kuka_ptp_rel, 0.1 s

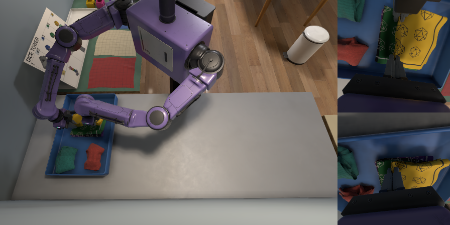R joints 90 21 57 51 -37 -80 -93, 617 -200 834, -10 9 -99, -67 -74 0, 6. L joints 71 0 95 67 40 89 -9, 535 -113 869, 15 -17 -97, -76 -65 0, 4. Torso joints 778. Base. Camera 519 434 1757, -30 -29 -91, -67 75 -1

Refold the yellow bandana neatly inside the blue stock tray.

R: PTP_REL {A1 0.06, A2 0.10, A3 -0.06, A4 0.19, A5 -0.06, A6 0.08, A7 0.06}
R: GRIP(2.8)
L: GRIP(0.0)
